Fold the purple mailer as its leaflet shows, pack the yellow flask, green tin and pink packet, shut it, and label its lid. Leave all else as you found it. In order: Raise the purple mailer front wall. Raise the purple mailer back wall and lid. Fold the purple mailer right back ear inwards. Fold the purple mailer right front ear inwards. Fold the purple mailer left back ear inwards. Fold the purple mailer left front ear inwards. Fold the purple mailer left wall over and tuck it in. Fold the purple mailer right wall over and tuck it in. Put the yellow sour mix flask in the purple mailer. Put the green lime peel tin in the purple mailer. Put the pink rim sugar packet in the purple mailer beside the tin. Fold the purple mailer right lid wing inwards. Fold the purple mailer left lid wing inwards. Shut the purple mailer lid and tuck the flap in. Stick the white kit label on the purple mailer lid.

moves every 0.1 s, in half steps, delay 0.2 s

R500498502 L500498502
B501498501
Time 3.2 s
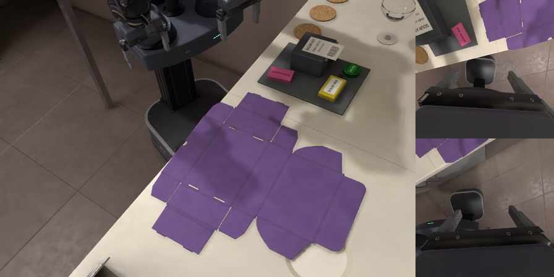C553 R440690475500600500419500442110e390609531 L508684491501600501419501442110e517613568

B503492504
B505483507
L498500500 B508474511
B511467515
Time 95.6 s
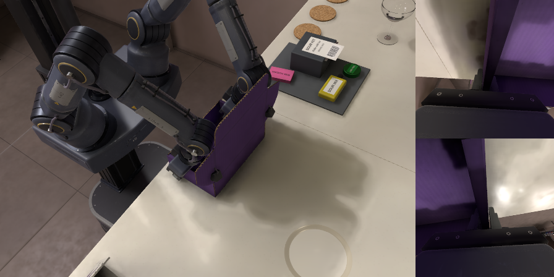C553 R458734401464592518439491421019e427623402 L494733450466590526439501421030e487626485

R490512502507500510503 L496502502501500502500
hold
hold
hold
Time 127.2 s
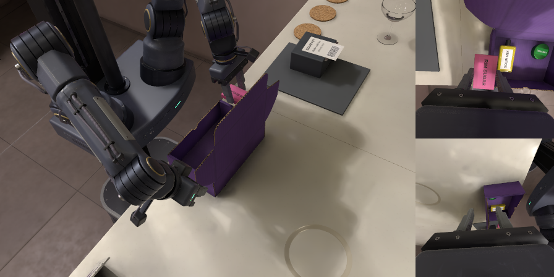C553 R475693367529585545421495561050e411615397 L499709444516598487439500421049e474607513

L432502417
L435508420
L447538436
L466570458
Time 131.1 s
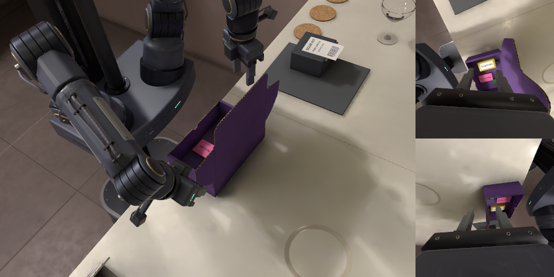C553 R475693367529585545421495561050e411615397 L508682441499600501564502423050e473607508

R525502478518502485500 L572462503505478506500
R525500478518502485500 L575490457
R524500476518502485500 L563506430
R523500478520502486500 L538506424
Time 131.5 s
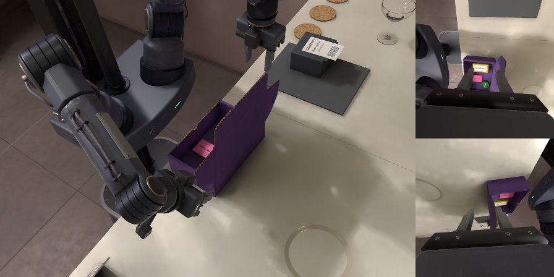C553 R480693362537575555421494561050e416620390 L523675438494600504579507439050e478610501

R520500486520502486500 L489502422
R517500494519502485500 L449500418
R511498506518502485500 L426498415
R508498514518502485500 L428498419
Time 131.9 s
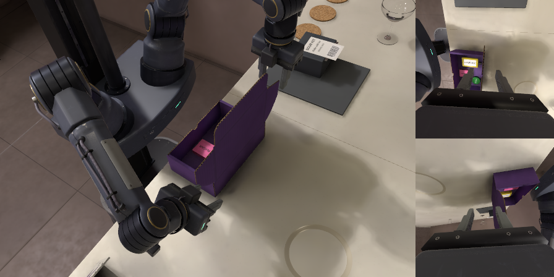C553 R484694359545562564421494561050e419627383 L520676421495600504579507438050e480616486

R515498528515502489500 L427498417
R518498536510502493500 L432500423
R513496529 L457500454
L482500484
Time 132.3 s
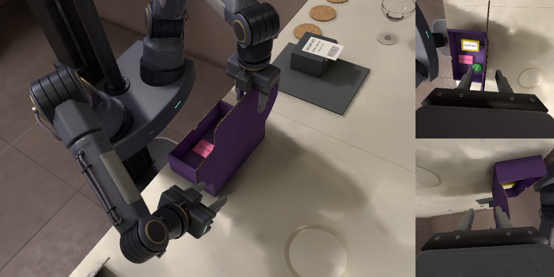C553 R487694363549553569421493562050e418628382 L507676406495600504579507438050e476621475

hold
hold
R502498504 L501498506
R503498507499498498500 L501498508499500498460
R501498508 L501498508499500498460
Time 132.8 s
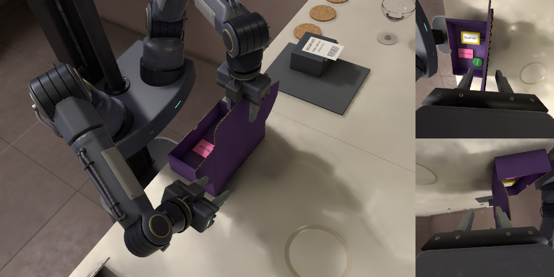C553 R488694364550553569422493562050e418628382 L505676404495600504578507438050e475621473

L499498507500500500460
hold
L499498503500500500460
hold
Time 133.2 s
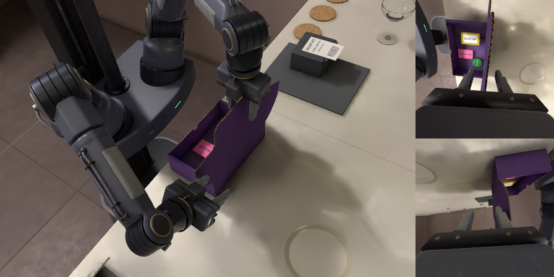C553 R488694365550553569421494561050e418628382 L505676404495600504579506438034e475621474

hold
hold
R498498505
R484496518
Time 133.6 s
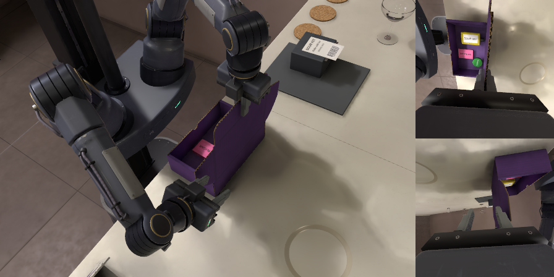C553 R488694365550553569421494561050e418628382 L505676404495600504579506438003e475621474

R471496533
R468494545
R475494551
R488496556
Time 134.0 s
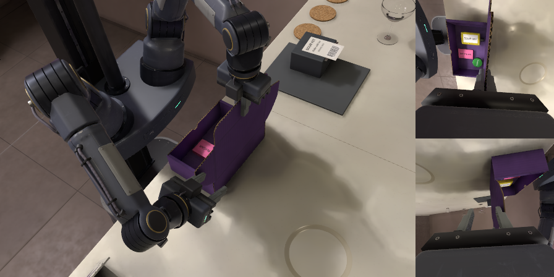C553 R483693370550553569421494561050e414623385 L505676404495600504578506438003e475621474

R498496558
R511496559
R521496556
R530498552
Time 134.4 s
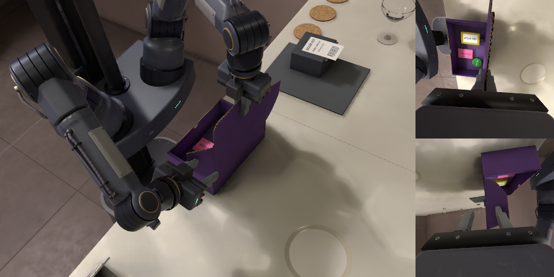C553 R482693379550553569421495561050e410619390 L505676405495600504578506438003e475621474

R534498546500502500472
R537498538
R536498530500500500460
R526500519500500500460
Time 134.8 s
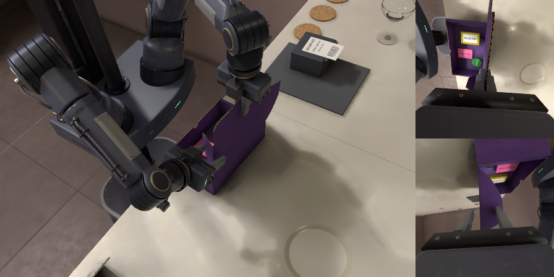C553 R488693389550553569421494561050e411617393 L505676405495600504578506438003e475621474

R515500509500500500462
hold
R501498502
hold
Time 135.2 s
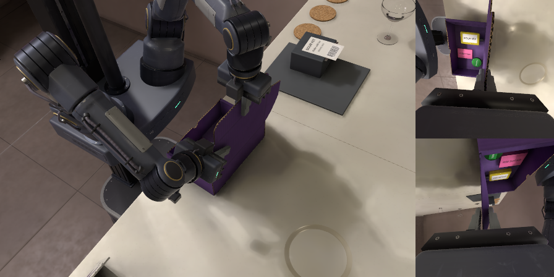C553 R493693392549553569421494561009e413618393 L505676404496600504578506438003e475621474

hold
L496498502500498500537
hold
hold
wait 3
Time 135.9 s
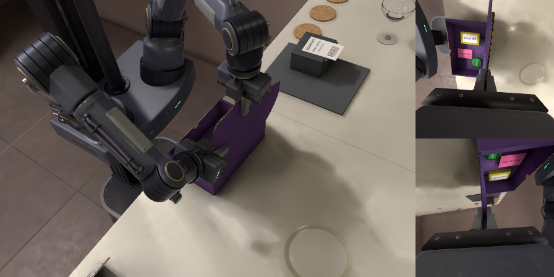C553 R493693392549553569421494561009e414618393 L505676404496600504579506438015e475621474

L500500504
hold
L514498522500500500511
L541498552
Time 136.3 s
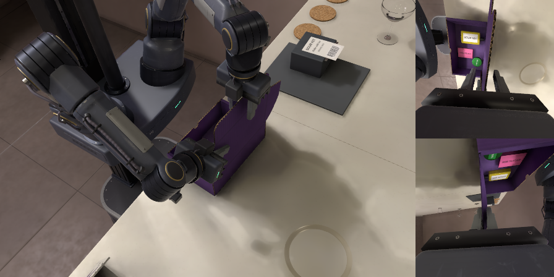C553 R493693392549553569421494561008e414618393 L505676404496600504579506439040e475621474

L562498577
L568500588501502502500
L566498588
L567498586501502502500
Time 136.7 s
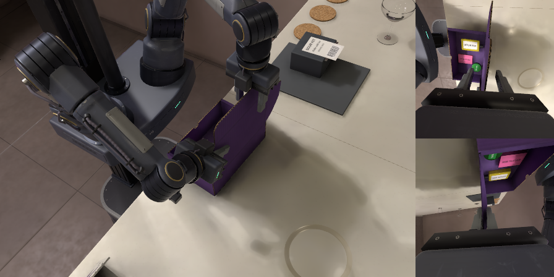C553 R493693392549553569421494561008e414618393 L514676415495600504579506439051e478617483

L563500575497500503500
L551506558491500509500
L537510534484500514500
L527512516477498517500
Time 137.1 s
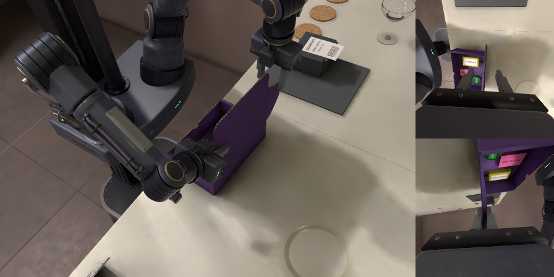C553 R493693392549553569421494561008e414618393 L527677431493600503578508438051e483615492

L521514503472496521500
L519514502471496522500
L521514502471496522500
L519512502471498524500
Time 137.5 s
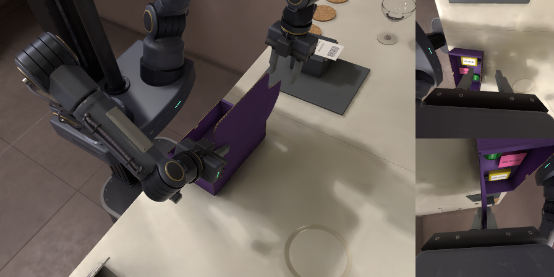C553 R493693392549553569421494561008e414618393 L533680434479597487578508438051e490617498

L518514501471498524500
L518514501471496524500
L519512502471496522500
L521510502471498522500
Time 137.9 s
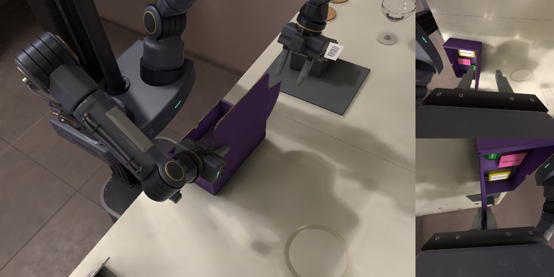C553 R493693392549553569421494561008e413618393 L537683434464587467577508437051e498621502

L521510502471498522500
L521510502471496522500
L513514499471496524500
L501522493471496524500
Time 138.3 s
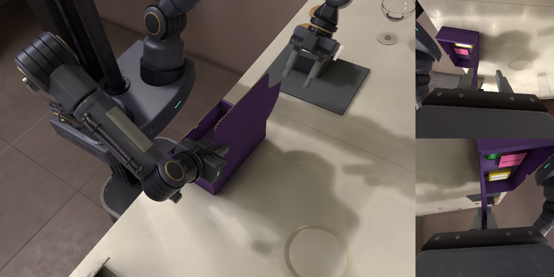C553 R493693392549553569421494561008e413618393 L541685434452572450577508437051e506627506

L487532486471496522500
L477536479472496521500
L470528487477498517500
L460512509489500509500
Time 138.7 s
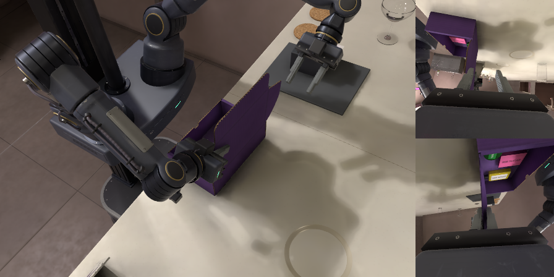C553 R493693392549553569421494561008e413618393 L541692431442548434578508438051e512633509

L453498522
L447494518
L442496507
L441496496
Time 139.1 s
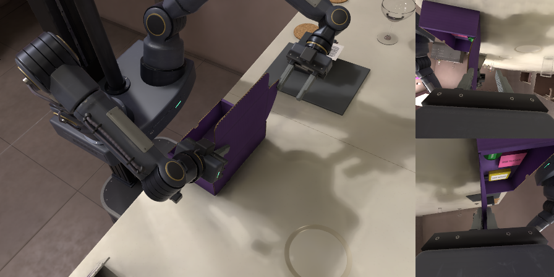C553 R492693392548553570420494560009e414618393 L532693433441542431578508438050e510630513

L443496482
R503498503499504498500 L449496470
R502498504 L455496463
L459498459
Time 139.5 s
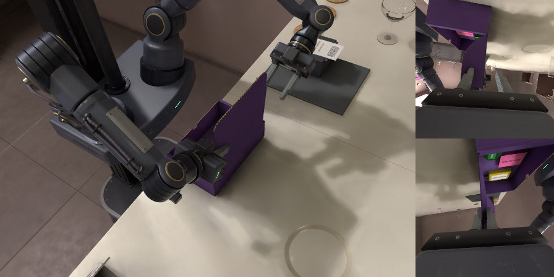C553 R493693392549553569421494561009e414618393 L521693431440542432577508437051e506626514

L465498457500500500471
L475500454
L485500463500498500460
L493500479500498500460
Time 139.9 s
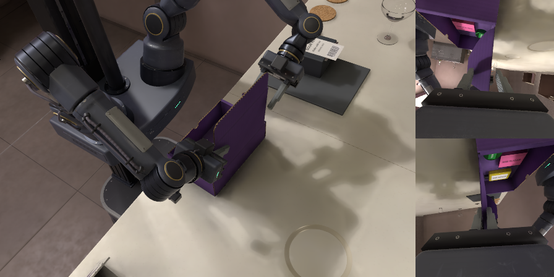C553 R493693392550553569421494561009e413618393 L515693422440542432577508437051e505625511

L499498492500498500461
hold
hold
hold
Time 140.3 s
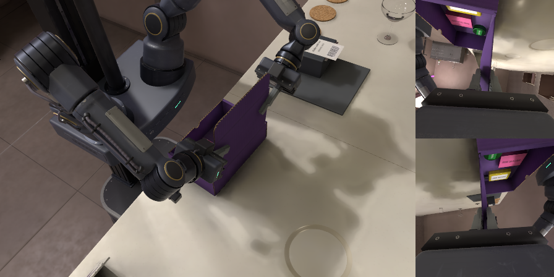C553 R493693392549553569421494561008e413618393 L514693419440542432577508437009e505626509

R499498503500502500532
hold
hold
L498500501500498500500
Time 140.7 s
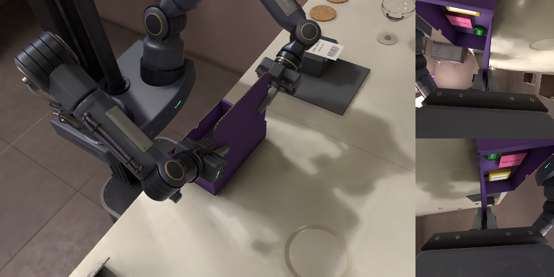C553 R493693392549553569421494561017e413618393 L514693419440542432577508437009e505626509

hold
hold
R494500496 L498498501
R475500478500502500500
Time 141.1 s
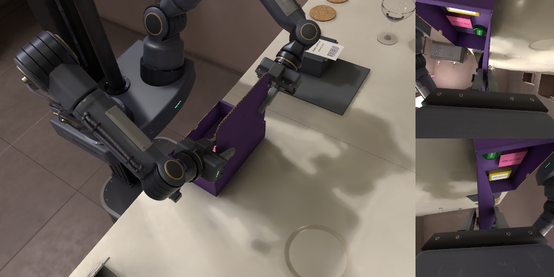C553 R493693392550553569421494561041e413618393 L514693419441542432578508438008e505626509

R452498458
R440498446500504500500
R446494448498504501515
R473480455488504508500
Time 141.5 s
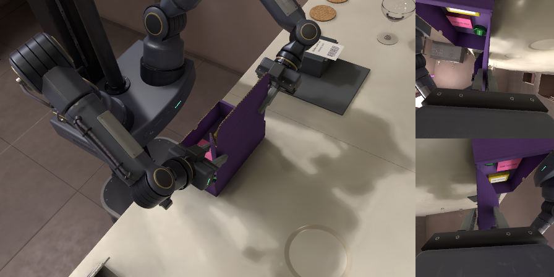C553 R484693383551553568423494563040e410618392 L514693419441542432578508437008e505626509

R505464467475502513500
R521454473468502517500
R523454474466502518500
R523452472466502518500
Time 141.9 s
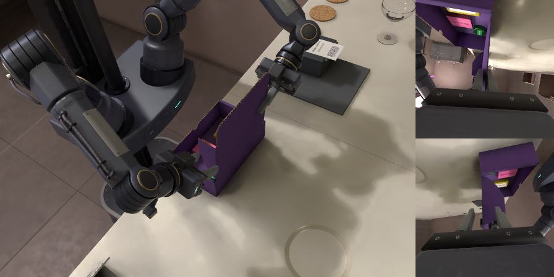C553 R484687377547566559424497565056e407615395 L514693419441542432578508437008e505626509

R524452471466502518500e521490528
R523454472466502518500
R523458478466502518500
R526466495468502517500
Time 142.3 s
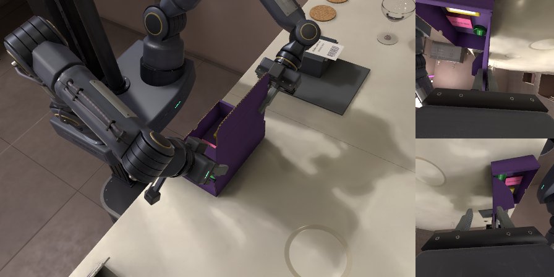C553 R489677371539583540425503566056e410613401 L514693419441542432578508437008e505626509

R532474512466502518500
R533480520466502518500
R532480523465502516500
R531480521465502516500
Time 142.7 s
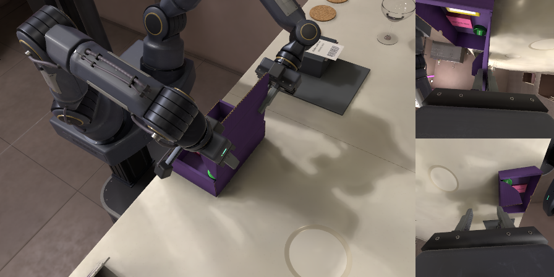C553 R495672371528594519425509566056e415612407 L514693419441542432578508437008e505626509

R532480523468502517500
R534482526472502515500
R538484535475500513500
R547488555484500507500
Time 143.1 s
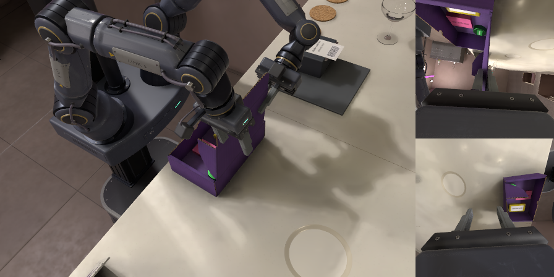C553 R502668376517599496425515564056e423612415 L514693419441542432578508438008e505626509

R559496576
R563500586
R556500584
R517494567503500501500
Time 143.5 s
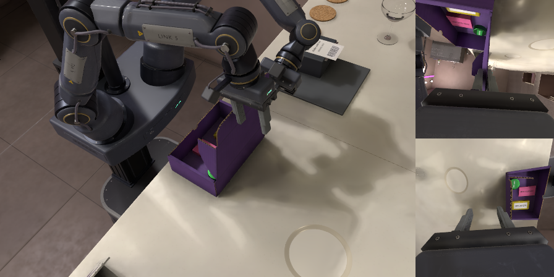C553 R515667392513598489424517563056e432614423 L514693419441542432578508438008e505625509

R476492553505500506500
R450502540512500512500
R448522541517500519500
R457540535515500518500
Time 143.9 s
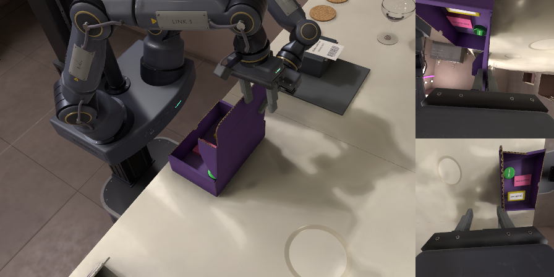C553 R513666401509599492424512563054e432614426 L514693419440542432577507437008e505625509

R467556528510500513500
R473564523
R478564519503500501486
R484544514
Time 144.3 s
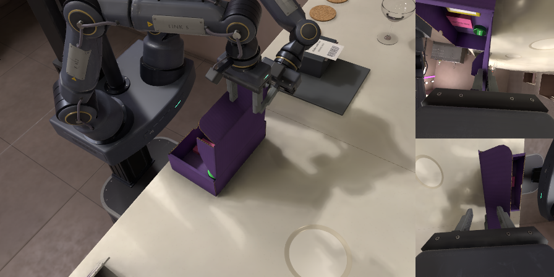C553 R506675407499600500423500564056e430613426 L514693419440542432577508437008e505626509

R487524510
R492510506
hold
hold
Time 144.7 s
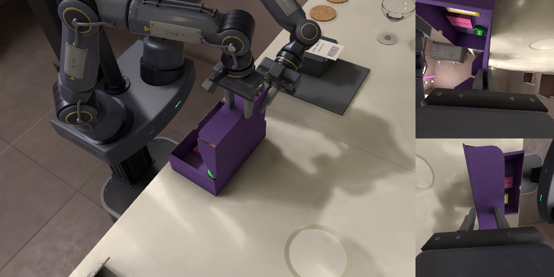C553 R503681409500600500423500564041e428612427 L514693419440542432577508437008e505626509

hold
hold
hold
L497498499500500500527
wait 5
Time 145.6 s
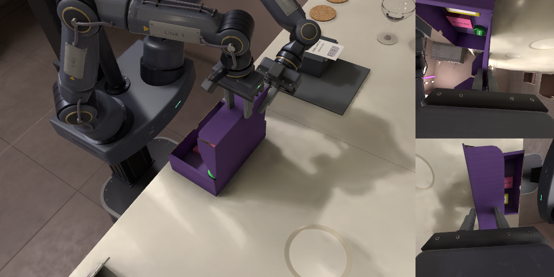C553 R503681409500600500423500564042e427611427 L514693419440542432577507437031e505626509

hold
hold
L510498522500498500500
L534498559499496498500
L560500574499496498464
